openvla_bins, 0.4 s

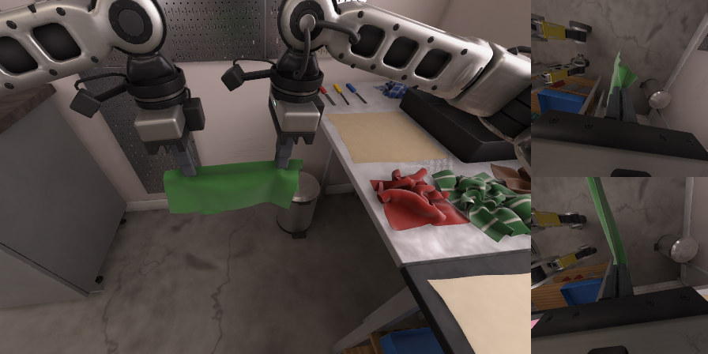R 29 -31 388, -8 71 70, -14 -70 70, 2. L -130 -17 370, 3 71 71, -13 -70 70, 2. Base. Head -8 45. Camera 437, 0 -71 -71

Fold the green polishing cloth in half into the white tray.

128 128 128 128 128 128 7 129 128 128 128 128 128 7 131 128 110 128 128
